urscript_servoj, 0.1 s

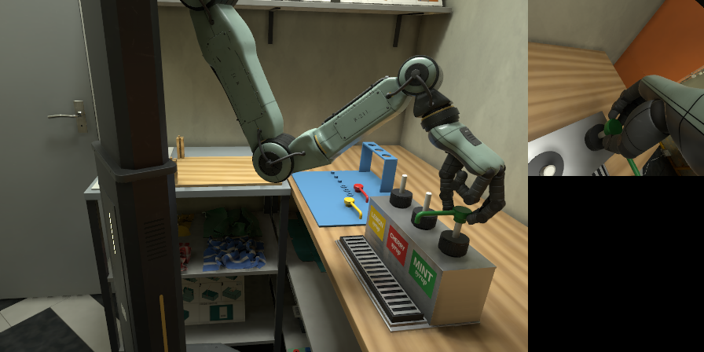R joints 57 20 112 -15 -99 17, 356 -498 230, -2 1 -100, 14 -99 -2, 28, tips 20 32 149, 31 80 149, 8 80 150, -14 52 68. Torso joints 771. Base. Camera -309 -800 533, 53 77 -37, 83 -56 3
servoj([1.0031, 0.3546, 1.9632, -0.2617, -1.7300, 0.3036])
rq_move(193)
set_thumb([0.020, 0.032, 0.149])
set_index([0.031, 0.080, 0.149])
set_middle([0.008, 0.080, 0.150])
set_ring([-0.014, 0.052, 0.068])
set_torso([0.771])
set_base([0.000, 0.000, 0.0000])

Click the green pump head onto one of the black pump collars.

servoj([1.0037, 0.3744, 1.9776, -0.2625, -1.7635, 0.2945])
rq_move(192)
set_thumb([0.020, 0.033, 0.149])
set_index([0.031, 0.080, 0.150])
set_ring([-0.014, 0.051, 0.068])
set_base([0.000, 0.000, 0.0004])
